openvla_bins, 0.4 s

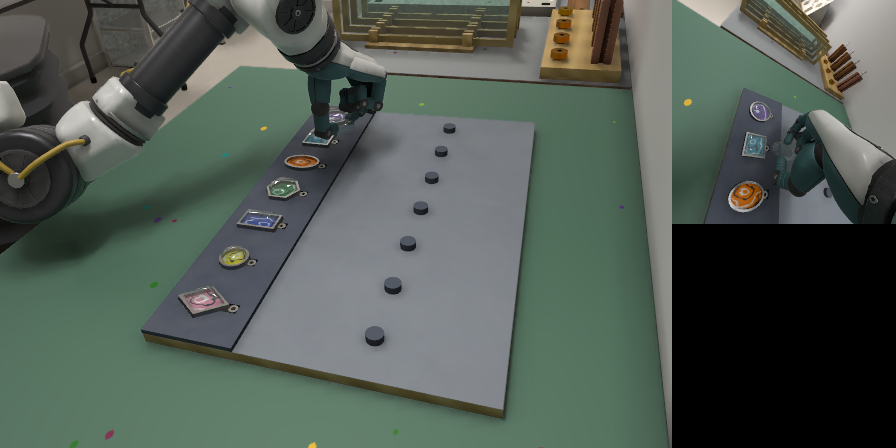R 11 -121 750, 8 81 58, 62 -50 61, 12, tips 18 28 107, 18 64 108, 7 45 63, -10 42 57, -22 42 52. Base. Camera 380, -8 -81 -59

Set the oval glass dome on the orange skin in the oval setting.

97 144 112 125 87 99 0 128 128 128 128 128 128 128 128 128 128 128 128 128 128 128 128 128 128
